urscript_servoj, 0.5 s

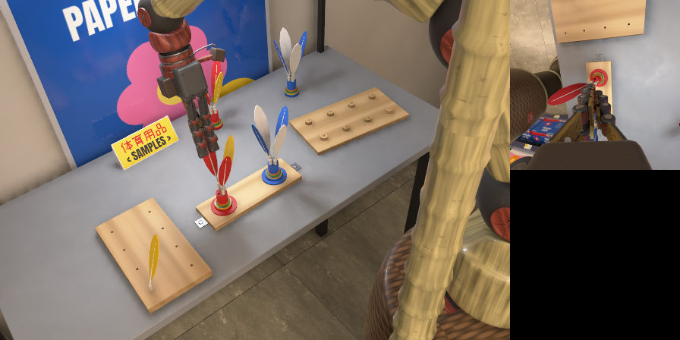R joints -30 28 27 74 5 67 -77, 530 310 167, -28 -8 -96, 93 24 -29, 0. Torso joints 285. Base. Camera -275 441 873, 69 -20 -70, -34 -94 -7
servoj([-0.5201, 0.4904, 0.4751, 1.2913, 0.0792, 1.1664, -1.3496])
rq_move(255)
set_torso([0.285])
set_base([0.000, 0.000, 0.0000])

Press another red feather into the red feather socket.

servoj([-0.5204, 0.5034, 0.4839, 1.2901, 0.0800, 1.1454, -1.3512])
set_base([0.000, 0.000, 0.0002])
